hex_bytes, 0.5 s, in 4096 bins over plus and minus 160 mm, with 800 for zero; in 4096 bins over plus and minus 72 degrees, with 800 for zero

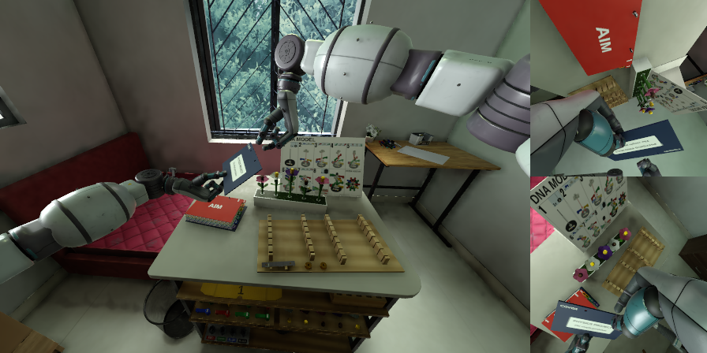R -4 216 552, -73 67 -12, 68 72 -10, 0, tips 22 44 153, 25 72 155, 9 54 86. L -150 340 542, 85 -51 13, -52 -84 16, 0, tips 22 -52 153, 27 -68 155, 9 -56 78. Base. Head 0 32. Camera 572, 0 53 85, 100 0 0

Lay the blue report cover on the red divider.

8078F283773562F4F2FFF8008008007F480C8008007FB82C74A78958592EB1D82FFFF800800800800800800800800800800800800800800
